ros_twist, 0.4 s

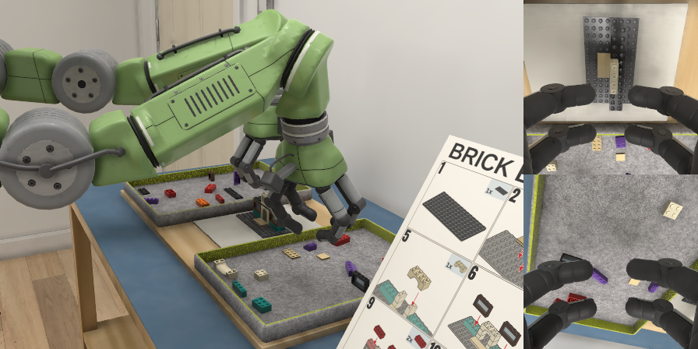R 524 -230 101, 22 11 -97, -43 90 0, 24, tips 18 -20 130, 18 20 130, -18 20 131, -18 -20 131. L 562 -15 94, 0 0 -100, 100 0 0, 24, tips 18 20 130, 18 -20 131, -18 -20 131, -18 20 131. Base. Camera 113 -865 425, 43 85 -31, 89 -45 1

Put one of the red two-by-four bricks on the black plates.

right_twist: {linear: {x: 0.000, y: 0.000, z: 0.000}, angular: {x: 0.00, y: 0.00, z: 0.00}}
right_gripper: {position: 0.024}
right_thumb: {thumb_x: 0.000, thumb_y: 0.000, thumb_z: 0.000}
right_index: {index_x: 0.000, index_y: 0.000, index_z: 0.000}
right_middle: {middle_x: 0.000, middle_y: 0.000, middle_z: 0.000}
right_ring: {ring_x: 0.000, ring_y: 0.000, ring_z: 0.000}
left_twist: {linear: {x: 0.000, y: 0.033, z: 0.001}, angular: {x: 0.00, y: 0.00, z: 0.35}}
left_gripper: {position: 0.024}
left_thumb: {thumb_x: 0.000, thumb_y: 0.000, thumb_z: 0.000}
left_index: {index_x: 0.000, index_y: 0.000, index_z: 0.000}
left_middle: {middle_x: 0.000, middle_y: 0.000, middle_z: 0.000}
left_ring: {ring_x: 0.000, ring_y: 0.000, ring_z: 0.000}
cmd_vel: {linear: {x: 0.000, y: 0.000}, angular: {z: 0.000}}
